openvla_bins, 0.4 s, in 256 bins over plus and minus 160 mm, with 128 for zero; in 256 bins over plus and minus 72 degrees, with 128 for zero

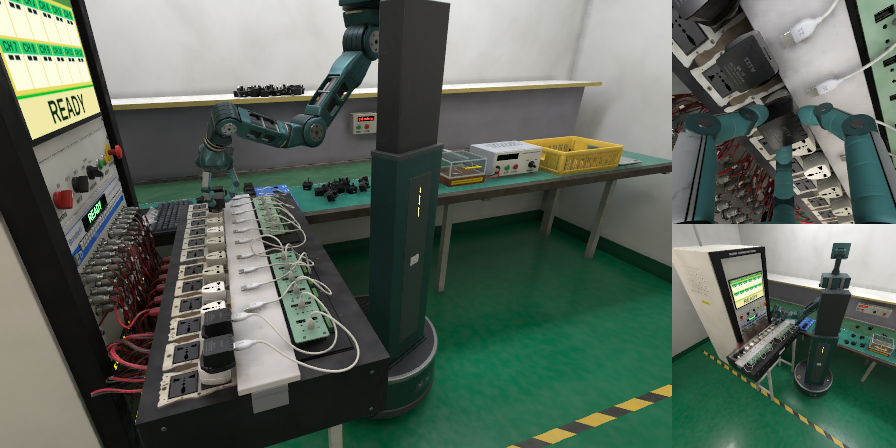R -343 -74 1033, -6 92 40, 75 30 -59, 36, tips 0 -27 152, 21 12 151, -24 14 152. Base. Camera 540, -2 -91 -41

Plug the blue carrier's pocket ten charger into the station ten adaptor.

128 132 130 128 128 128 36 128 128 128 128 129 129 128 128 128 128 128 128
